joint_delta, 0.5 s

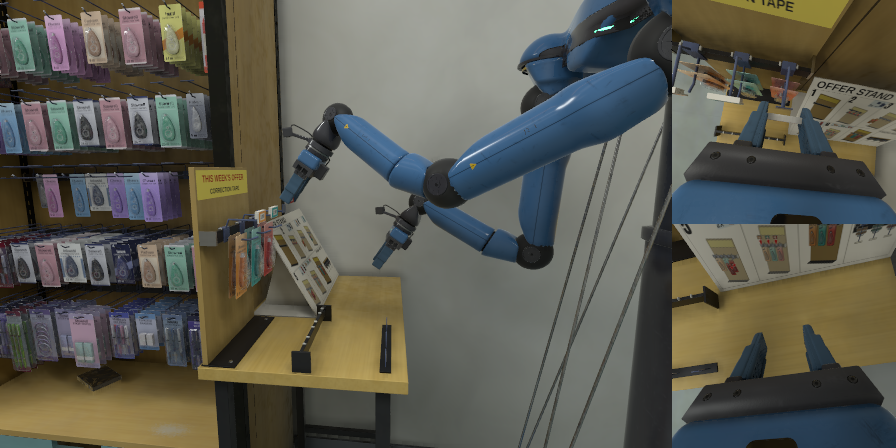R joints 22 -4 122 12 -85 161, 495 -332 128, 57 -1 -82, 0 -100 1, 52. L joints -33 55 69 -18 -94 -153, 709 -116 346, 57 0 -82, -1 -100 0, 44. Torso joints 693. Base. Camera 456 785 410, 15 -98 -14, -99 -15 -2

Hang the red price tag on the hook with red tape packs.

L502503492501508500490 B500500500
